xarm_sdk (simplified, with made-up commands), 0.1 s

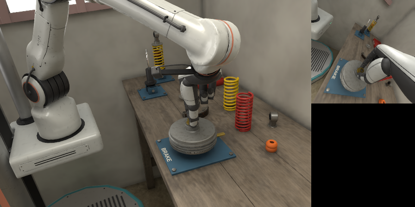R 435 -309 121, 1 5 -100, 33 94 5, 8, tips 21 45 177, 22 86 178, 9 62 105, -14 57 94, -31 56 84. Base. Camera 138 -856 497, 29 84 -46, 92 -38 -11
arm.set_servo_cartesian([435.3, -308.8, 120.7, 177.0, -0.5, 160.5])
arm.set_gripper_position(50)
arm.move_thumb(21.4, 44.8, 177.3)
arm.move_index(22.0, 86.5, 178.5)
arm.move_middle(8.8, 61.5, 105.5)
arm.move_ring(-13.9, 56.9, 93.9)
arm.move_little(-30.7, 56.0, 84.4)
base.move(0.0, 0.0, 0.0)

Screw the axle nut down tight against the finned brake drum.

arm.set_servo_cartesian([435.5, -308.7, 120.3, 177.0, -0.5, 160.6])
arm.set_gripper_position(0)
arm.move_thumb(21.9, 55.0, 174.7)
arm.move_index(22.6, 80.0, 176.6)
arm.move_middle(8.7, 61.6, 103.6)
arm.move_ring(-13.9, 57.4, 91.9)
arm.move_little(-30.1, 56.0, 82.9)
